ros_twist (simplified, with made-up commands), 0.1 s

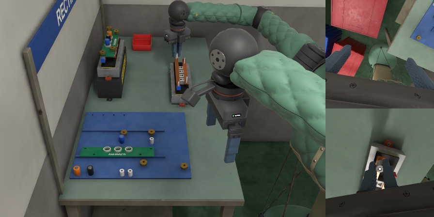R 485 -649 103, 0 0 -100, -95 -32 0, 14. L 606 208 368, 0 0 -100, 0 -100 0, 110. Base. Camera 853 729 876, -17 -77 -61, -98 21 2

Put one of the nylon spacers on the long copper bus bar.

right_twist: {linear: {x: 0.002, y: -0.002, z: -0.025}, angular: {x: 0.00, y: 0.00, z: 0.00}}
right_gripper: {position: 0.000}
left_twist: {linear: {x: 0.000, y: 0.000, z: 0.000}, angular: {x: 0.00, y: 0.00, z: 0.00}}
left_gripper: {position: 0.110}
cmd_vel: {linear: {x: 0.000, y: 0.000}, angular: {z: 0.00}}
